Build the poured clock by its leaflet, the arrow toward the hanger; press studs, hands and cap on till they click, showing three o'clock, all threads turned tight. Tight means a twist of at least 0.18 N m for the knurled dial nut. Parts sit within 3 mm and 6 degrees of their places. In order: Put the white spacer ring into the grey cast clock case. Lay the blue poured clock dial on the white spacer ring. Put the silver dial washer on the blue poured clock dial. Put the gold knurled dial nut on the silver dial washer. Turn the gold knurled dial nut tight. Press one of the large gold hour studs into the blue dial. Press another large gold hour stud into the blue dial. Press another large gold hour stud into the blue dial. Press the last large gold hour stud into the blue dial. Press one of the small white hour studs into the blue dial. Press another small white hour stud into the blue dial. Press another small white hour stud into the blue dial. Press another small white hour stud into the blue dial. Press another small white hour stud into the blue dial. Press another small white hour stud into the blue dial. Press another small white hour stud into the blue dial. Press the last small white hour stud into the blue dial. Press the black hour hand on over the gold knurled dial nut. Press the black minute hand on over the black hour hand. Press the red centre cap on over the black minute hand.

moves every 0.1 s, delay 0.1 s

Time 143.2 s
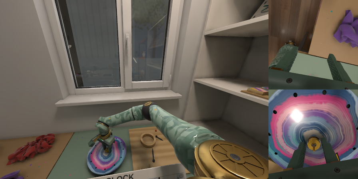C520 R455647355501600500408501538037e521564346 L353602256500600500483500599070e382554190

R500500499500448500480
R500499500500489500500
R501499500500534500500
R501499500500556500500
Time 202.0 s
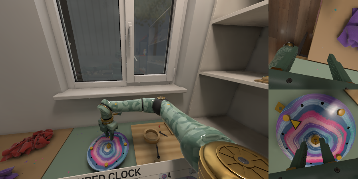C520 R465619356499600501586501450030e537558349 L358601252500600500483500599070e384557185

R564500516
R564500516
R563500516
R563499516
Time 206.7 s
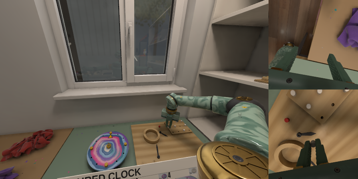C520 R558620378501600501586500450012e601547322 L358601252500600500483500599070e383557185

R439500478
R440500478
R440500478
R439500477
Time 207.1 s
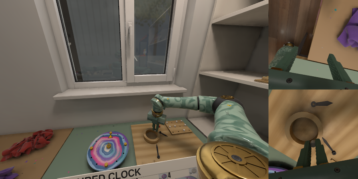C520 R533619369501600500586500450012e593549331 L358601252500600500483500599070e383557185

R440500478
R440500478e456507524
R440500478499500501500e452506522
R440499478e451509518
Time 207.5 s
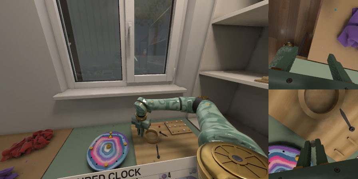C520 R507619360501600500586500450012e576554341 L358601252500600500483500599070e383557185

R441500478e447510515
R441499478
R441499478
R441500478
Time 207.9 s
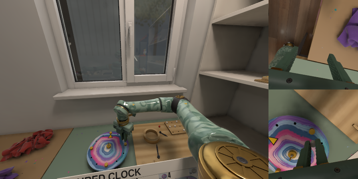C520 R481619351500600500586499449012e554557348 L358601252500600500483500599070e383557185

R441500478
R442502478
R445508480
R452514483
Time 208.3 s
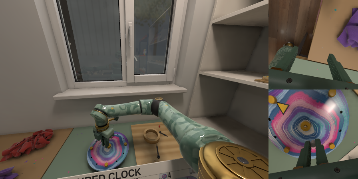C520 R456619341501600499586499449012e528560347 L358601252500600500483500599070e384557185

R466515488
R479513492
R490507497
hold
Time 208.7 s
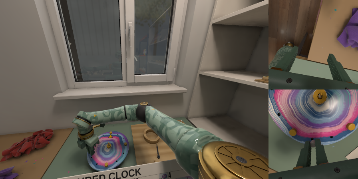C520 R440626335500600500586500450012e512564342 L358601252500600500483500599070e384557185

R501500500500500500500
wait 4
R501499500
hold
hold
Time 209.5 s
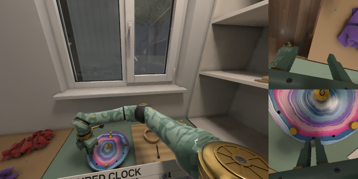C520 R440626335500600500586500450012e512564342 L358601252500600500483500599070e384557185

R501505500
R502509500501500500500
R502510500
R501508500
R500506500
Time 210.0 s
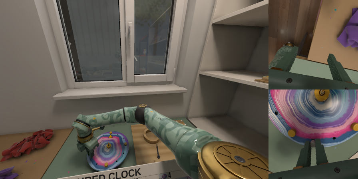C520 R440629335500600500586500449012e512566342 L358601252500600500483500599070e384557185

R500505500
hold
hold
hold
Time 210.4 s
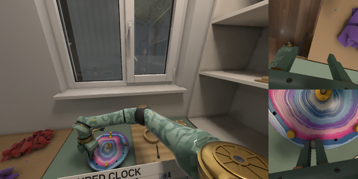C520 R440631336500600501586500450012e512567341 L358601252500600500483500599070e384557185

R501505500
R501508500
R501511500
R501514500
R501509501
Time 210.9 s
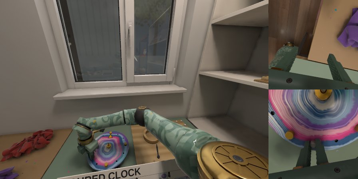C520 R440633335500600500586500450012e511568341 L358601252500600500483500599070e383557185

hold
R502504501500500499500
R502501501
hold
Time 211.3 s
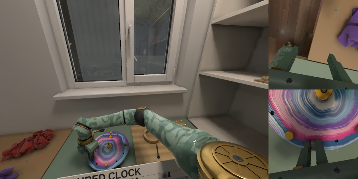C520 R440633335500600500586500450012e512568341 L358601252500600500483500599070e384557185

hold
R501499500500500500500
hold
hold
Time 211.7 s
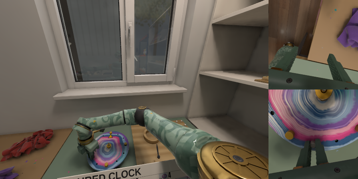C520 R440633335500600500586500450012e512568341 L358601252500600500483500599070e384557185

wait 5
R501499500500500500513
hold
hold
hold
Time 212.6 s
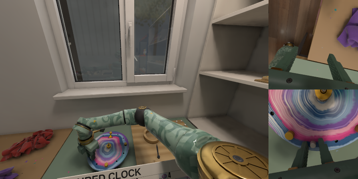C520 R440633335500600500586500450025e512568341 L358601252500600500483500599070e384557185

hold
R500493500
R501484500
R510475504
R524471510
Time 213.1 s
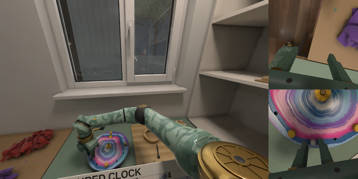C520 R442627336500600500586500450025e514564343 L358601252500600500483500599070e384557185

R537475517
R548484522
R554492524
R555497525
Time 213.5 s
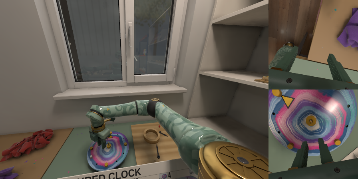C520 R460619345500600501586501450025e533559348 L358601252500600500483500599070e384557185

R555499525
R556500525
R556500524
R556500524500500499503
